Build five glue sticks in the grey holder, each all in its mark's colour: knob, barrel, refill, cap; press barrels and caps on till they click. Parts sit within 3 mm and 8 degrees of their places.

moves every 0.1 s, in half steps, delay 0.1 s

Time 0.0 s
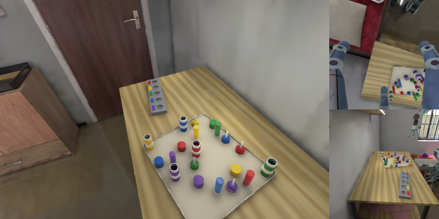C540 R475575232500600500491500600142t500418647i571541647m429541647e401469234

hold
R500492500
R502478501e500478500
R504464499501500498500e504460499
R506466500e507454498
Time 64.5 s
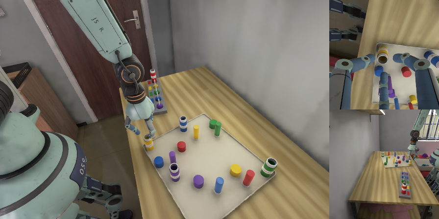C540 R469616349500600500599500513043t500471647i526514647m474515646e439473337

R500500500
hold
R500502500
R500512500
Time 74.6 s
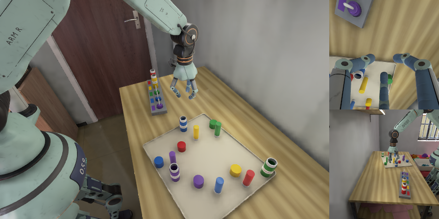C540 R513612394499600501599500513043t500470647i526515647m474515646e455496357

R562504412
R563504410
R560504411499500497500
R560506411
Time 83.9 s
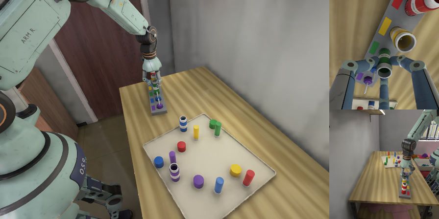C540 R474621438500600498599500513025t500480646i517511646m482511646e438503383

hold
hold
R500508500
R500514500t500509496i488493494m512493494
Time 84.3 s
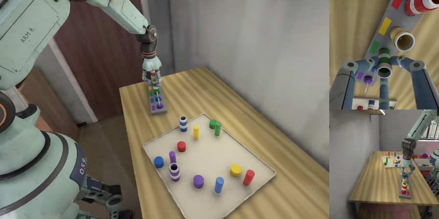C540 R474621438501600498599500513025t500480646i517511646m482511646e438502383

Rt500503499i496497499m504498499
Rt500499500i501500500m499501500
Rt500497500i503502500m497502500
Rt500495500i504502500m496502500
Rt500491500i507504500m493504500
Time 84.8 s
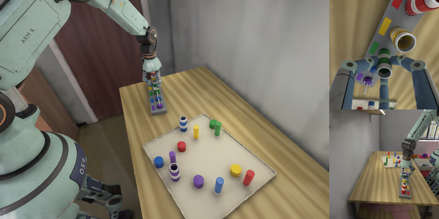C540 R474622438501600498599500513028t500479646i519512646m480511646e438503383

Rt500493500m496503500
Rt500497500i503501500
hold
hold
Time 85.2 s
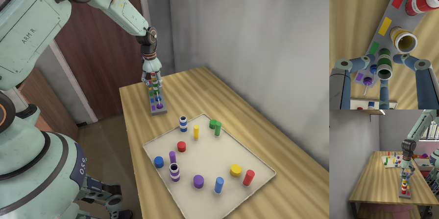C540 R474622438501600498599500513042t500471646i525515646m475515646e438503383

R500482500
R501462496
R510444478
R520438456500502500500
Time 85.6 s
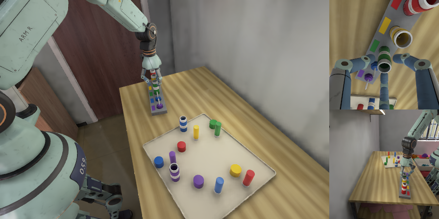C540 R474617437501600498599500513042t500471646i525514646m475515646e437501382

R531456433
R539482416499504502500
R543500411499504502500
R543506407500504500500
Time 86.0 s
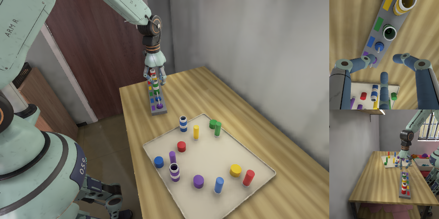C540 R482609422500600499599500511042t500471646i525514646m475515646e439491372

R542510409500504500500
R542510409500504500500
R544510410500504500500
R544510410500504500500
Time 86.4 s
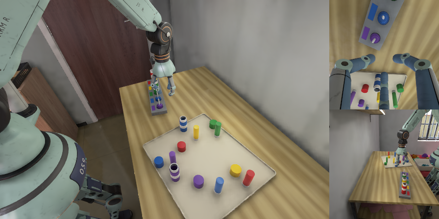C540 R491611402500600500600500508042t500471646i525514646m475515646e444488362

R543510407498504499500
R542510409498504499500
R541512413500504500500
R538514418
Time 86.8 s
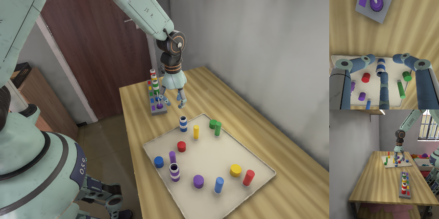C540 R500613382500600500600500505042t500471646i525514646m475515646e449487353

R528516440
R518514464
R508508484
R501504496
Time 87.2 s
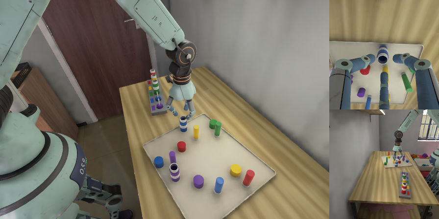C540 R506616370500600500600500504042t500471646i525514646m475515646e454488346

hold
R498500499
R498502499
R498512499
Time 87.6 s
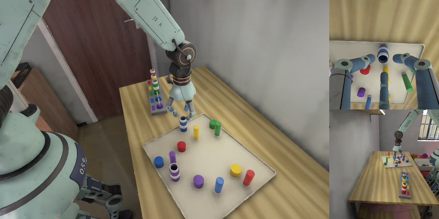C540 R506616370500600500600500504042t500471646i525514646m475515646e454488346

R496524499
R497536497
R499544497t500504500i497498500m503498500
R500538500
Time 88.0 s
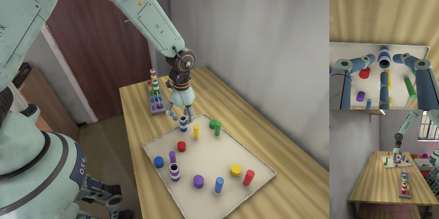C540 R505623370500600500600500504042t500471646i525514646m475515646e456491347

R500526500t500504500i497498500
R500514500t500504500i497498500m503498500
Rt500504501i497498501m503498501
Rt500504500i497498500
